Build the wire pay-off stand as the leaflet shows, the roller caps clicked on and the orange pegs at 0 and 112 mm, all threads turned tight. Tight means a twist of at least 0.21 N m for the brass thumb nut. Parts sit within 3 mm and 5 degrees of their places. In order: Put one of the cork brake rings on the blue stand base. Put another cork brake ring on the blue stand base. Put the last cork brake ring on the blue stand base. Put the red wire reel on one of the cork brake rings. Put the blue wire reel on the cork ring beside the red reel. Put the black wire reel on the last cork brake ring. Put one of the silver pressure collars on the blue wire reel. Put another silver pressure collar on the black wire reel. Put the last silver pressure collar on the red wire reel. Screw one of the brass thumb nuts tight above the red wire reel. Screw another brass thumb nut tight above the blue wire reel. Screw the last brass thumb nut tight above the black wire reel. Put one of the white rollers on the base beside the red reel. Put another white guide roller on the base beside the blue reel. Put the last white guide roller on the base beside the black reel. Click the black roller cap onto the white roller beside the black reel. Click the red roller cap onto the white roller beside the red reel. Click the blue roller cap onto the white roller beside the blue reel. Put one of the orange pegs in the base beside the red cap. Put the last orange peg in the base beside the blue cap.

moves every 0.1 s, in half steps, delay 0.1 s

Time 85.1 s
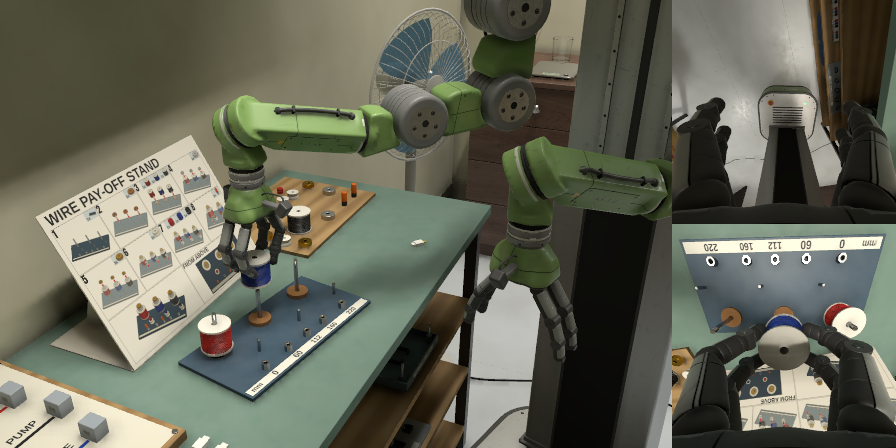C526 R465653525500600500442500419038t519473646i518527646m482527646r482473646e537597552 L569654472500600500426500567126t518574647i518426647m482426647r482574647e640606498

R502512501
R504512499
R504514499
R502520501
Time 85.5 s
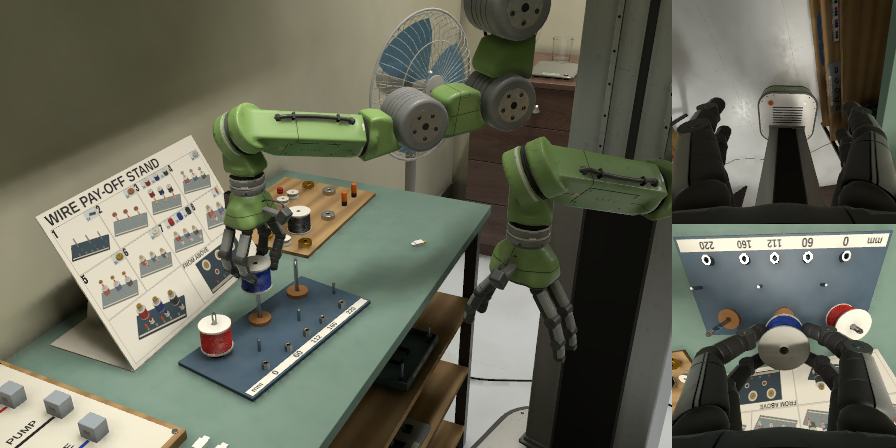C526 R465656525500600500442500419038t519473646i518527646m482527646r482473646e537598553 L569654472500600500426500567126t518574647i518426647m482426647r482574647e640606498

R502532501
R502542501
R504552499
R504552499
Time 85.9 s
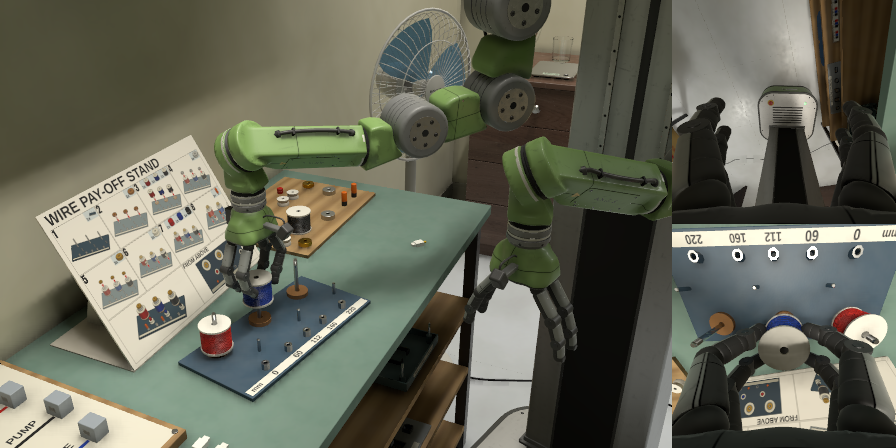C526 R465665525500600500442500419038t519473646i518527646m482527646r482473646e537601552 L569654472500600500426500567126t518574647i518426647m482426647r482574647e640606498

R504538501
R502520501
hold
hold
